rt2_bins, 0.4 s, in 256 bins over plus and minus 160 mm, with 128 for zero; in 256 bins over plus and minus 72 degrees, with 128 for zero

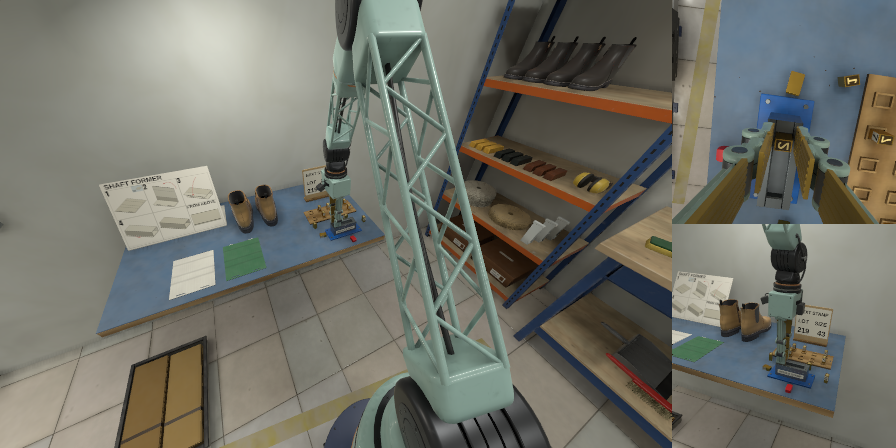R 790 -159 926, 0 0 -100, 100 0 0, 27. Camera 57 175 1600, 69 -31 -66, -42 -91 0

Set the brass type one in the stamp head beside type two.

0 128 130 128 128 128 128 203
